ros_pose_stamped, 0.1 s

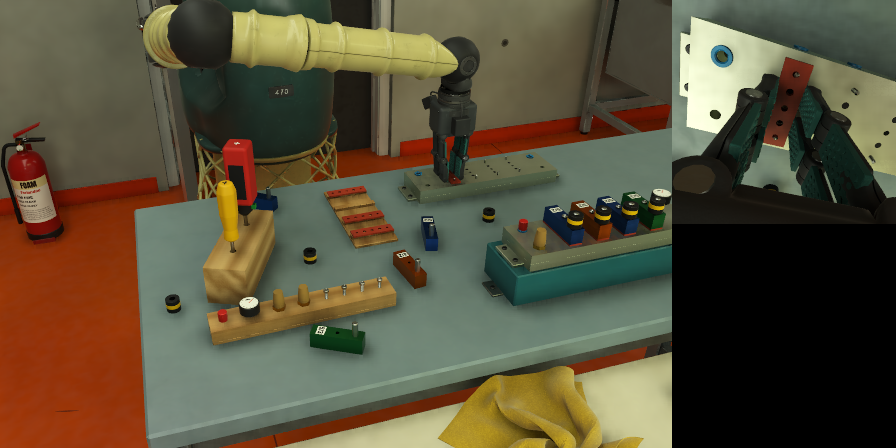R 561 267 48, 0 0 -100, 3 100 0, 21. Base. Camera 1681 -320 677, -82 25 -52, 30 95 -2
pose: {position: {x: 0.5612, y: 0.2671, z: 0.0483}, orientation: {x: -0.015, y: -1.000, z: -0.001, w: 0.001}}
gripper: {position: 0.0212}
base: {forward: 0.0000, left: 0.0000, turn_left: 0.000}

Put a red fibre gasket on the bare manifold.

pose: {position: {x: 0.5614, y: 0.2669, z: 0.0471}, orientation: {x: -0.014, y: -1.000, z: -0.002, w: 0.002}}
gripper: {position: 0.0314}
